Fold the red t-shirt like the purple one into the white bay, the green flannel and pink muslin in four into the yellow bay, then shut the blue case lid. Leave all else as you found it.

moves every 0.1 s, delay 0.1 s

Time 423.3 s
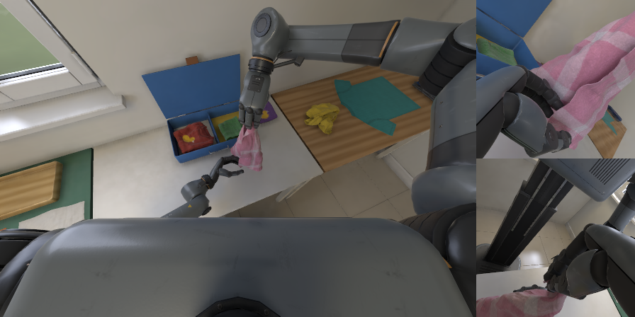C563 R513594331497600492467492406000t513542624i524548624m506553626r487548621e588534311 L503654323599512506507500400030t517476624i526430625m506430625r485430621e409610234 E500563

L501500500
hold
L500500500
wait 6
L500500501t500497500i500503500m500503500r500503500
L500500502t500494500i499506500m500506500r500505500
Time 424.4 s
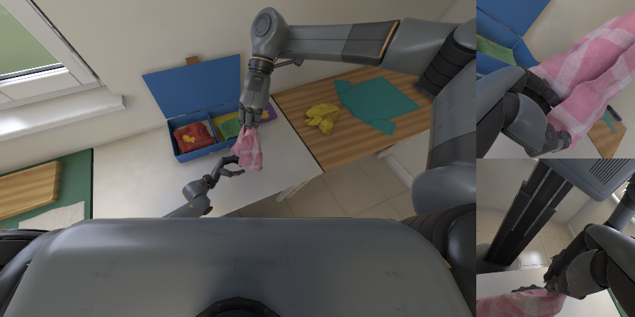C563 R513594331497600492467492406000t513542624i524548624m506553626r487548621e588534311 L504654323599512506507500400030t517476624i526430625m506430625r485430621e410610234 E500563

L500500502i499506500r500505500
L500500502t500495500i499506500m500506500r500505500
L500500502t500495500i499506500m500506500r500505500
L500500502t500495500i499506500m500506500r500505500
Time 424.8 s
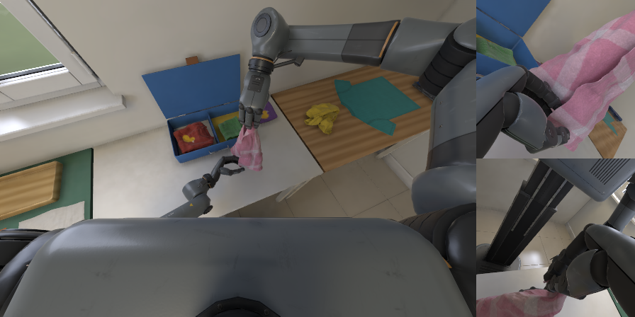C563 R513594331497600492467492406000t513542624i524548624m506553626r487548621e588534311 L504655324599512506507500400017t517470624i525437625m506437625r486436621e410610234 E500563

L500500502t500494500i499507500m500506500r500505500
L499499502t500494499i499507499m500506499r500506500
L499499503t500494499i499507499m500506499r500506500
L500500503t500495500i499506500m500506500r501506500
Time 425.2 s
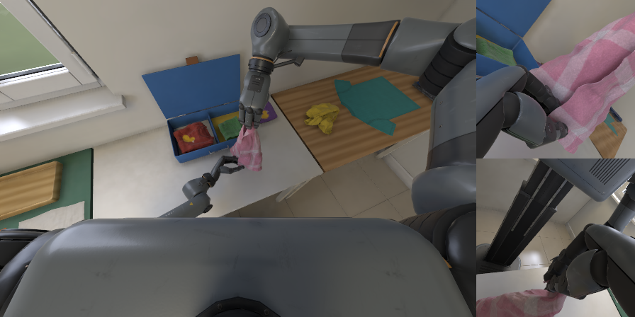C563 R513594331497600492467492406000t513542624i524548624m506553626r487548621e588534311 L504654325599512506507500400002t517463624i524445625m506444625r486442621e410610235 E500563

L500500502i500505500m500505500r501506500
L500500502t500495500i499506499m500505500r501506500
Lt500493499m500505499r501506500
Lt500494499i500504499m500501499
